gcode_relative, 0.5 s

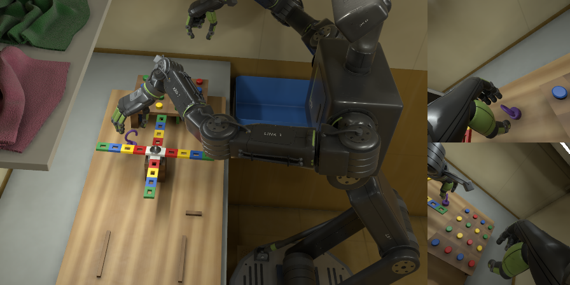R 420 -354 278, 0 0 -100, 100 0 0, 21, tips 15 21 125, 15 72 125, 6 43 74, -10 40 66, -21 39 59. L 603 -101 112, 1 1 -100, -98 -18 -1, 46, tips 15 -16 125, 21 -77 126, 4 -77 125, -12 -78 122, -27 -80 109. Base. Camera 388 1103 1161, -2 -74 -67, -100 -3 6

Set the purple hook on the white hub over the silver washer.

T2 G91 G1 X2.8 Y-0.6 Z-36.4 A0.0 B0.0 C0.0 S45.6
T2 M100 (thumb) 0.2 -1.2 0.0
